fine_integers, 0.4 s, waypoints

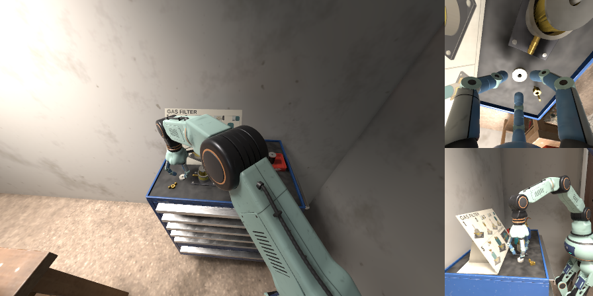R 547 301 45, 0 1 -100, -92 39 0, 44, tips 0 -30 147, 26 15 147, -26 15 146. Base. Camera 55 194 589, 75 -14 -65, -18 -98 0
54740,30091,4514,-17332,26153,63,4409,0,-3011,14663,2620,1472,14670,-2598,1494,14630,0,0,0

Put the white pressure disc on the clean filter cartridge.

54793,30087,1616,-17322,26153,66,4440,0,-3010,14694,2659,1481,14679,-2636,1504,14639,12,3,1
